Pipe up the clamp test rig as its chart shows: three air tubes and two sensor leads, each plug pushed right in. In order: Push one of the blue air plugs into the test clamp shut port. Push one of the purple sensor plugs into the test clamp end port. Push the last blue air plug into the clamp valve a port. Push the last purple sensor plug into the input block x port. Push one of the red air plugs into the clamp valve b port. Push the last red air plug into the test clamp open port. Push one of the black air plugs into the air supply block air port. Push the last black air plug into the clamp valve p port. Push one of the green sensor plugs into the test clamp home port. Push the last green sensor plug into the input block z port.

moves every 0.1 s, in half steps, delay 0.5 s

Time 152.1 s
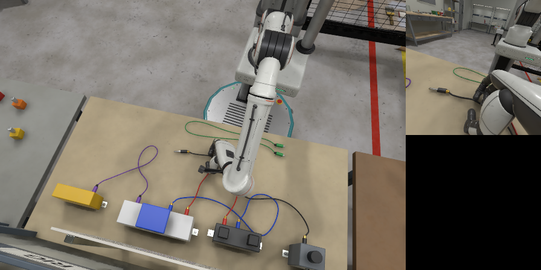C565 R500762345460591509522500598014t525542655i525592656m509562600r486558589l470556583e547646387

R499498502
R492486503
R482472504
R469472508
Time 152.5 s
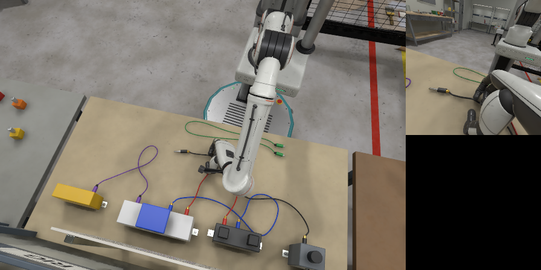C565 R500762345460591509522500598014t524542655i525592656m508562605r486558593l469556584e547646387

R461478509
R461486509
R466488509
R481492506
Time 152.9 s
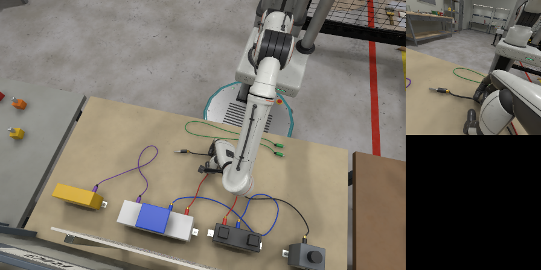C565 R500761345460591509522500598013t524542655i525592656m508562605r486558593l469556584e546645387

hold
hold
hold
R480504512502492501500
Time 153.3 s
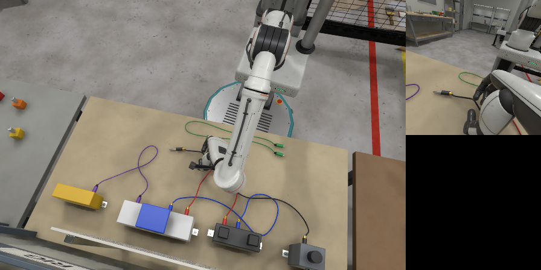C565 R492757346461592509522500598013t524542655i525592656m508562605r486558593l469556584e543643390

R458508523502486501500
R448508531500482500500
R445508532500480500500
R442508533500480500500
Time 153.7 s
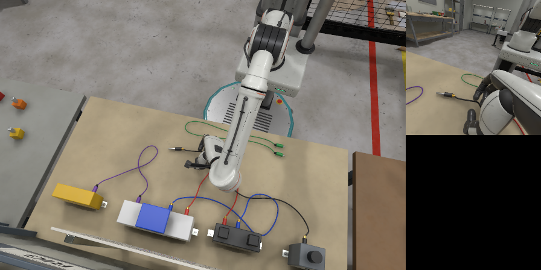C565 R490756347461592509522500598013t524542655i525592656m508562605r486558593l469556584e542643390

R446510530500482500500
R457516522499486502500
R474524516499492502500
R485526508502496501500
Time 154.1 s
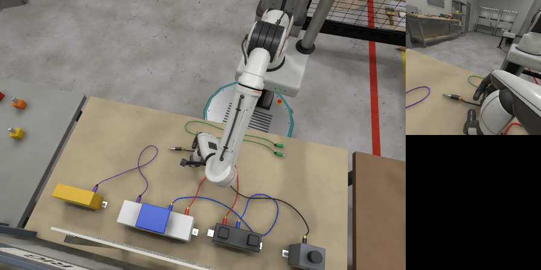C565 R482757351460591506513500599013t524542655i525592656m508562605r486558593l469556584e540641392

R494522503
R500510500
R502504501
Ri500499500m500500499l501500500
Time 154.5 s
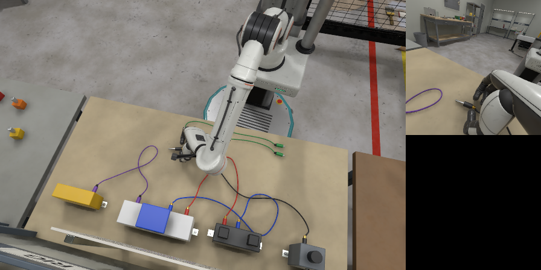C565 R471761356460592500499500600013t524542655i525592656m508562605r486558593l469556584e537639396

Rt500503499i500496499m500500497r500500497l501500498
R501504503t500505498i501494498m501500495r500500496l501501496
Rt500505498m501500495r500500496
Rt500504499i501496499m500500495r500500496l501501496
